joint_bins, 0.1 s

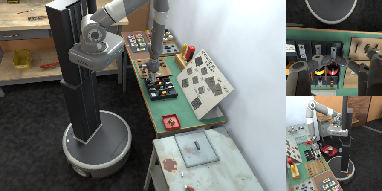R joints -43 51 6 126 -39 3 -47, 303 302 52, -3 4 -100, -67 74 5, 7, tips 0 -18 159, 30 94 176, 0 12 160, -30 94 176. Torso joints 922. Base. Camera 702 -803 1081, -26 65 -72, 89 45 9

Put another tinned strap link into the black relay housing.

128 129 128 127 128 128 128 0 128 128 128 128 128 128 128 128 128 128 128 128 128 128 128 128
